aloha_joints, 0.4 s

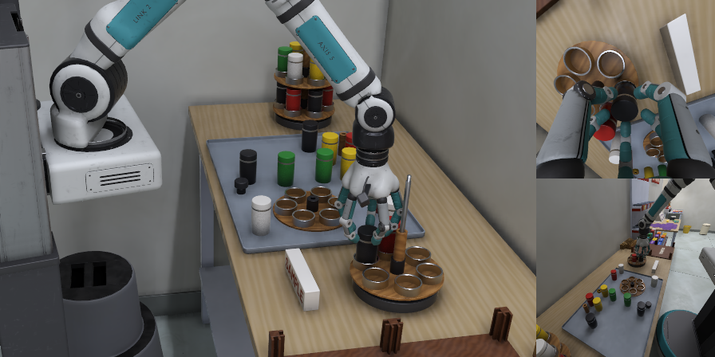R joints 27 34 106 0 38 -117, 533 -242 120, 3 -2 -100, 1 100 -2, 50, tips 0 -33 146, 32 -10 147, 20 27 147, -19 27 147, -32 -10 147. Torso joints 719. Base. Camera -131 -1327 873, 34 82 -46, 93 -37 3
[0.473, 0.596, 1.848, -0.002, 0.656, -2.034, 0.32, 0.000, -0.033, 0.146, 0.032, -0.010, 0.147, 0.020, 0.027, 0.147, -0.019, 0.027, 0.147, -0.032, -0.010, 0.147, 0.719, 0.000, 0.000, 0.000]

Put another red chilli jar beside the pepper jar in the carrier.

[0.402, 0.522, 1.849, -0.006, 0.729, -1.961, 0.32, 0.000, -0.033, 0.146, 0.032, -0.011, 0.147, 0.020, 0.027, 0.147, -0.020, 0.027, 0.147, -0.032, -0.011, 0.147, 0.719, 0.000, 0.000, 0.000]
